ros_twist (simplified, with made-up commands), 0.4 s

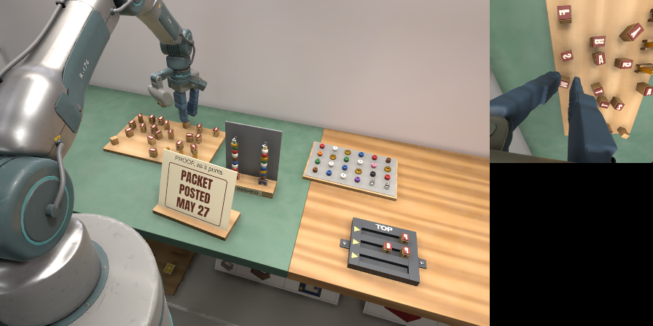R 705 -96 64, 0 0 -100, -80 60 0, 20. Base. Camera -249 -298 686, 76 0 -65, 2 -100 2

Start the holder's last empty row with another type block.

twist: {linear: {x: -0.001, y: 0.001, z: -0.008}, angular: {x: 0.00, y: 0.00, z: 0.00}}
gripper: {position: 0.020}
cmd_vel: {linear: {x: 0.000, y: 0.000}, angular: {z: 0.000}}
